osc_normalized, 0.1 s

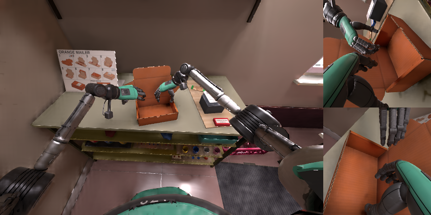R 580 -92 101, 0 -2 -100, 25 97 -2, 62, tips 16 11 125, 21 86 126, 4 89 125, -12 90 122, -27 90 109. L 565 89 130, 52 0 -86, -15 99 -9, 96, tips 15 11 123, 21 -101 126, 4 -105 125, -12 -104 122, -28 -103 103. Base. Head -7 44. Camera 108 -10 549, 68 -9 -73, -12 -99 1

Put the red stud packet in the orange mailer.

[-0.002, -0.005, 0.001, 0.000, 0.000, 0.000, -0.42, 0.000, 0.000, 0.000, 0.000, 0.000, 0.000, 0.000, 0.000, 0.000, 0.000, 0.000, 0.000, 0.000, 0.000, 0.000, 0.000, 0.000, 0.000, 0.000, 0.000, 0.000, -1.00, 0.000, 0.000, 0.000, 0.000, 0.000, 0.000, 0.000, 0.000, 0.000, 0.000, 0.000, 0.000, 0.000, 0.000, 0.000, 0.000, 0.000, 0.000, 0.000, 0.000]
